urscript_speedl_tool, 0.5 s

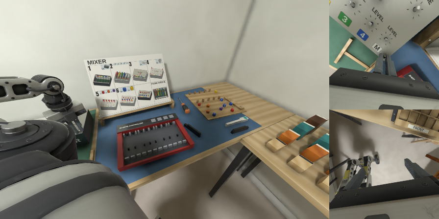R 475 210 -154, 0 100 0, 77 0 -64, 110. L -376 360 328, 0 100 -1, 59 0 81, 8. Base. Head 40 37. Camera 458, 0 61 80, 100 0 0

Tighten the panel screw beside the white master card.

speedl(in_tool([0.000, 0.000, 0.000, 0.00, 0.00, 0.00]), a=5) # right
rq_move(0) # right
speedl(in_tool([0.001, 0.000, 0.000, 0.00, 0.00, 2.22]), a=5) # left
rq_move(255) # left
set_base([0.000, 0.000, 0.000])
set_head([0.00, 0.00])
